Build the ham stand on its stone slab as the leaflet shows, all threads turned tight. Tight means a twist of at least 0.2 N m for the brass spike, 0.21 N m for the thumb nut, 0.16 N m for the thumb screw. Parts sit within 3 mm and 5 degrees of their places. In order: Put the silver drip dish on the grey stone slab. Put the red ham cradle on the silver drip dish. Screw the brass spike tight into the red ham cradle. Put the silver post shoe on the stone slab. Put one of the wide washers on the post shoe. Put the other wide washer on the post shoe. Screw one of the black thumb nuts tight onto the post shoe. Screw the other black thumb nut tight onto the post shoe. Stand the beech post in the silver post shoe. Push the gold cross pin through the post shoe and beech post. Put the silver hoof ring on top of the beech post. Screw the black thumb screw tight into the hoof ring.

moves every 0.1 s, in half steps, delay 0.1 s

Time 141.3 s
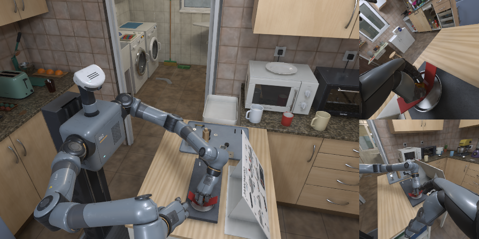C535 R484679371470577557588500547096t517487622i529606623m506607625r482607621e400668363 L524740429500600500555500583010t518466622i525441623m506438623r487460561e490696520

Lt501485494i500505498m500509496r500499497
L501500498500500500500t500489496i500503499
Lt499494498i500501500m500506498r500499499
Lt499499500i500498501m500504499r500499500
Lt498502500i500497501m500502499r500499501
Lt498502501i500497501r500500503
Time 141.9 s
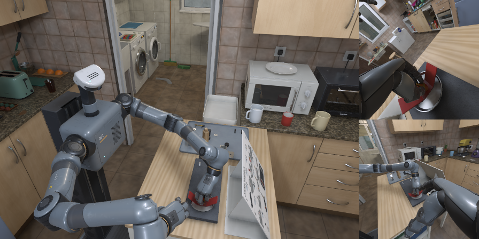C535 R484679371470577557588500547096t517487622i529606623m506607625r482607621e400668363 L524740429500600500556500583010t518466622i525441623m506438624r487458558e490696519

L500500500t499499500i500500501m500503499r500501503
Lr500501503
Lt499497500
hold
L500504500t500498500m500502500
L500508500500498500500t500500499m500501500
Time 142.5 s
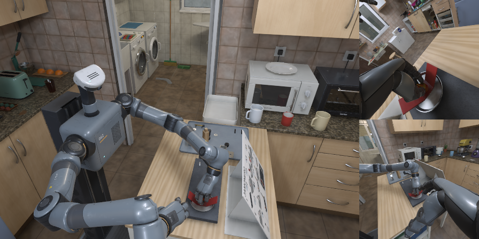C535 R484679371470577557588500547096t517487622i529606623m506607625r482607621e400668363 L524739429500600500556500583012t517468623i525439624m506439624r487459562e490696519

L498510499t500501500i500499500m500499500r500500499
L500510500502498501500t500502500i500498500m500498500
L500510500502482501500t500503500i500497500m500497500
L500516500502448501500t500504500i500496500m500496500
L500518500500418500500t500506500i500495500m500496500
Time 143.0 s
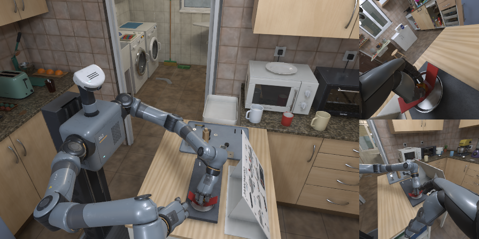C535 R484679371470577557588500547096t517487622i529606623m506607625r482607621e400668363 L524740429500600501546499589016t517469622i525437624m506437624r487459561e490697521

L499516502500406500500t501506501
L497514500499406502500t501505502i500500501m500500501r500501506
L498502496497406500500t501494500i500504500m500503500r500501505
L498498496497436500500t500491499i500504499m500503499r500500502
L497498498498510499500t500500501i500502500m500500501r500500502
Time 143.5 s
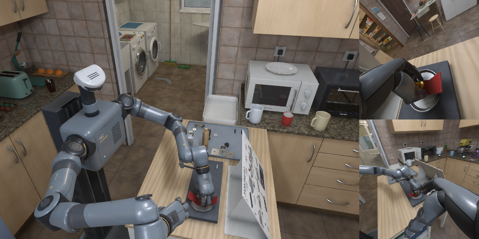C535 R484679371470577557588500547096t517487622i529606623m506607625r482607621e400668363 L524742429500600501465499594020t517472623i525436625m506436624r487460565e489705536

L497500500500572500500t501492498i500504499m500503499r500500501
L502500501500598500500t503479493i499510497m500510496r500500498
L502500501500602500500t503473490i499513495m500513494
L501498498498600499500t500489497i500506498m500505498r500500499
L501498498499596502500t499502501i500499501m500498501r500500502
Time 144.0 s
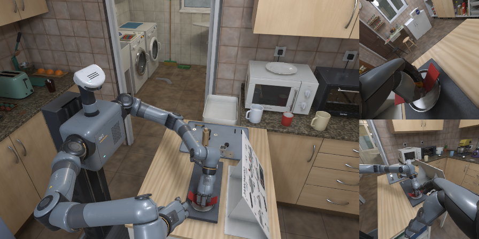C535 R484679372470577557588500547096t517487622i529606623m506607625r482607621e400668363 L524742429500600501532499595016t518470623i525438624m506437624r487460564e491700529

L501496498499576502500t499503501i500498501m500497501
L501498498500510500500t499503500i500497500m500497500
L498500499501446498500t499503500i500497500m500497500
L498500503500412500500m500497500
L498500503499400502500e497544585
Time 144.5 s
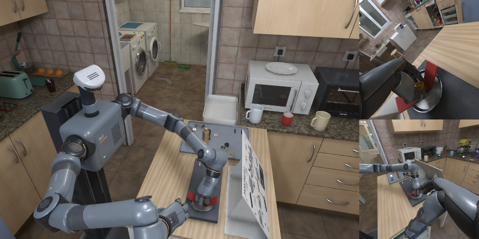C535 R484679371470577557588500547096t517487622i529606623m506607625r482607621e400668363 L524742428500600501544499590026t518476624i525434625m506433624r487460566e490696521

L498500499500396500500t499494500i500504500m500505500r500500501e487550561
L498500496500394500500m500505500
L499500494498414499500t500494500m500505500
L501500498498488499500t501493498i500504499m500502499
L499500502500566500500t503482494i499508497m500506497r500500497
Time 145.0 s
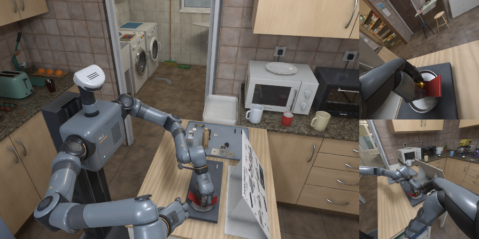C535 R484679371470577557588500547096t517487622i529606623m506607625r482607621e400668363 L524742428500600500463500593020t516473624i525437625m506436625r487460567e488707536

L502500501500600500500t503478493i499509497m500508496
L503500500500606500500t501484495i499508497m500507497
L501498498500602500500t500493498i500503499m500503499r500500501
L501498498500594500500t499501500i500499500m500499500r500500502
L501498498500578500500t499501500m500498500
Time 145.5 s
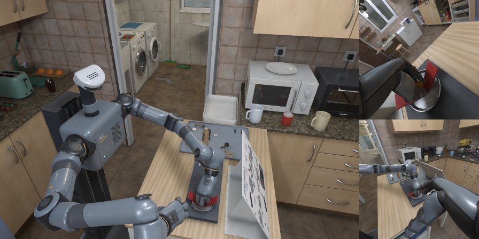C535 R484679371470577557588500547096t517487622i529606623m506607625r482607621e400668363 L524742429500600500548500588018t518471623i525437624m506437624r487460565e490699525

L500498500500516500500t499502500i500498500m500497500
L498498499502450501500t499502500i500498500m500497500
L499500502502416501500t499502499i500497500m500497500
L498500503500404500500
L497500500498398499500t500495500i500503500m500502501r500500501
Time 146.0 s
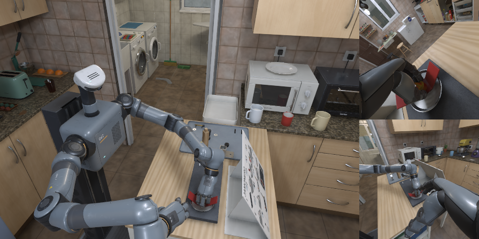C535 R484679371470577557588500547096t517487622i529606623m506607625r482607621e400668363 L524742429500600501529499596026t517475623i525434624m506432624r487460566e490699525

L497500498498398499500t500496501m500504501
L498500496499404502500t500496500
L500500497499466502500t500497499m500501499
L500500500500546500500t502484495i499507498m500506497r500500498
L502502501500590500500t503473491i499512496m500511495r500500497
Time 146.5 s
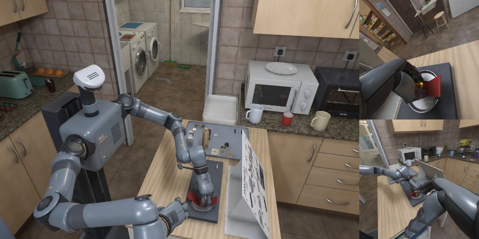C535 R484679371470577557588500547096t517487622i529606623m506607625r482607621e400668363 L524742429500600501470499595020t517473623i525437624m506435624r487460567e489705536

L504500501500600500500t503469488i499514495m500513494r500500497
L503498500500598500500m500513494r500500497
L504498498499582502500i499514495m500514494r500500497
L502498497499558502500t501474490i499513496m500513495r500500497
L502496497497530500500t501476491i499511496m500512495r500500497
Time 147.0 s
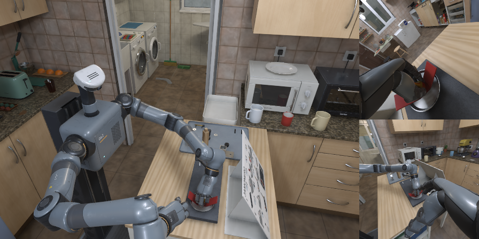C535 R484679371470577557588500547096t517487622i529606623m506607625r482607621e400668363 L524742429500600501548499587016t518469623i525438624m506436624r487460562e491697524

Lt500479493i499510497m500510497r500500497
L501498496500502500500t499482494i499508497m500508497
Lt499485496i500507498m500507498r500499498
L501496496500508500500t499490497i500504498m500505498
L502492497500532500500t500497500i500501500m500501500r500500501
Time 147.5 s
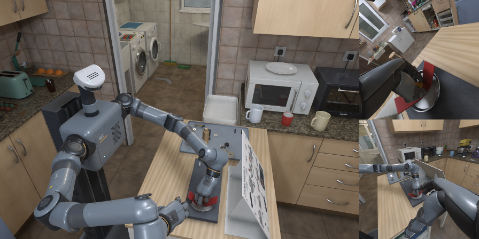C535 R484679372470577557588500547096t517487622i529606623m506607625r482607621e400668363 L524742429500600500556500583017t518470623i525438624m506436624r487459558e490696520

L503490495500534500500t501500500i500499500m500499500
L502492494500486500500t500501500i500499500m500499500
L499494494500436500500t499501499i500499499m500498499
L497498500499410502500t500500499i500499500m500497500
L496498502497400500500t500501499i500496500m500496500
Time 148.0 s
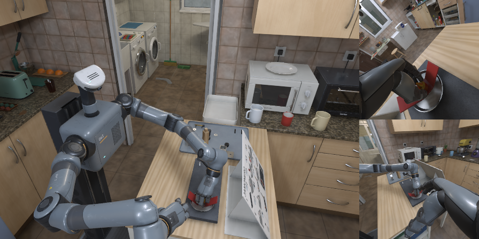C535 R484679371470577557588500547096t517487622i529606623m506607625r482607621e400668363 L525741428500600501542499591024t518475624i525435624m506434624r487459559e491696521

L496500499500396500500t499499500i500500501m500501501r500500508e490544564
L498500496500394500500t500487498i500505499m500506499r500500507
L499498494497418500500t501474493i499512497m500512496r500500502
L500498497498498499500t504466486i499516494m500515493r500500497
L500500497500572500500i499514495m500512494
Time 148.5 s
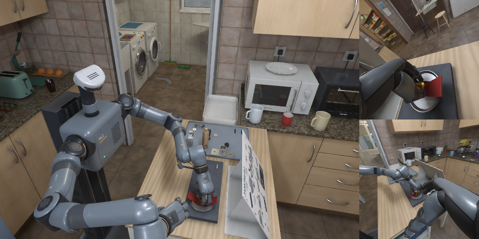C535 R484679371470577557588500547096t517487622i529606623m506607625r482607621e400668363 L524741429500600501463500593018t516471623i525437624m506437624r487460564e489706536

L501498498500602500500t505468487i499515495m500513494r500500497
L501498498500608500500t503474491i499513496m500511496
L500496497499604502500t501489497i500506498m500505498r500500499
L500496497499596502500t499500500i500500499m500499500r500500502
L500496497499572502500t499501500i500499500r500500502
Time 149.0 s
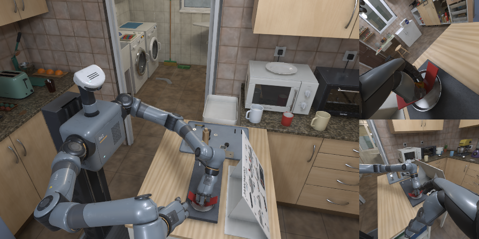C535 R484679371470577557588500547096t517487622i529606623m506607625r482607621e400668363 L524741429500600500550499587018t517471623i525436624m506437624r487460561e491698524

L498498496499504502500t499501500i500499500m500498500
L497498498500442500500t499501499i500499500m500497500
L496498502500412500500t500500499i500498500
L494498501499400502500e496546580
L495500497499396502500t501500500i500504500m500503501r500500504e486550556
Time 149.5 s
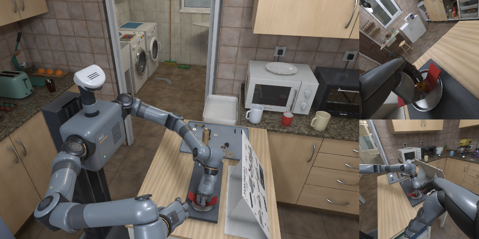C535 R484679372470577557588500547096t517487622i529606623m506607625r482607621e400668363 L525741429501600501524499597024t516474623i525433624m506433624r487460562e491699527

L496500495499394502500t500501501i500504500m500503501
L499498494498420499500m500504501
L500498500500498500500t501490498i500503499m500503498
L499500502500570500500t502477493i499508497m500508496r500500497
L502500501500602500500t504467487i499514495m500513493
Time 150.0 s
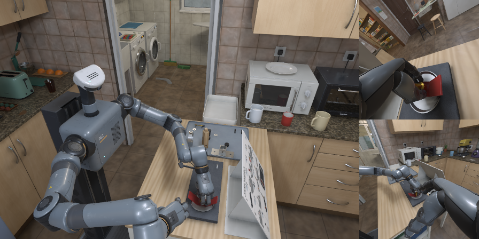C535 R484679371470577557588500547096t517487622i529606623m506607625r482607621e400668363 L524741429500600501477499597019t517473623i525437624m506437624r487460566e488706535

L503498500500608500500t502473490i499512496m500512495r500500498
L501496498499602502500t500490497i500505498m500505498r500500501
L502496497499594502500t499502500i500499500m500499500r500500502
L501496498499574502500t499503500m500498500r500500502
L498496499499508502500t499503500i500499500m500498500
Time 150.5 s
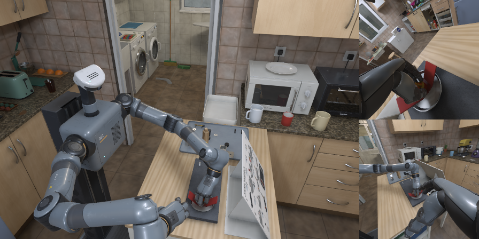C535 R484679371470577557588500547096t517487622i529606623m506607625r482607621e400668363 L524741429500600500562500579020t519473623i525435624m506436624r487460565e490696519

L498498499500446500500t499502500i500499500m500497500
L499498502500412500500m500498500
L496498502500400500500
L496500499500396500500t499496501i500503501m500503501r500500501
L498502496500396500500i500499501
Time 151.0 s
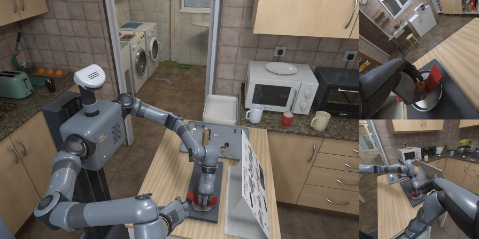C535 R484679372470577557588500547096t517487622i529606623m506607625r482607621e400668363 L524741429500600501506499600025t517475623i525434624m506434624r487460566e490701530

L498500496497414500500t500496501i500499500m500503501
L500500497497490500500t501493499i500505499m500502499
L500500500500566500500t503481494i499512497m500507496r500500497
L502500501500600500500t503472489i499515495m500512494
L503500500500606500500t501478492i499511496m500510496r500500497
